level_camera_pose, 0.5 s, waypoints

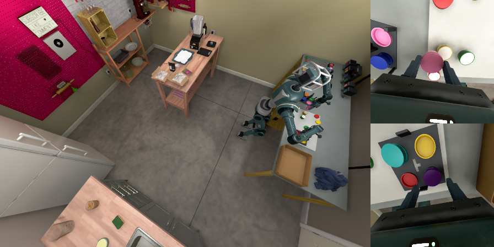R 1248 1378 453, 0 100 0, -48 0 -87, 69. L 1498 1376 820, -1 100 -1, -62 -1 -78, 54. Base. Camera 1476, -4 91 42, 100 4 0
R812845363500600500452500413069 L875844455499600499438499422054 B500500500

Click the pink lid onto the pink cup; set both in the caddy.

L898845485500600500431500427044
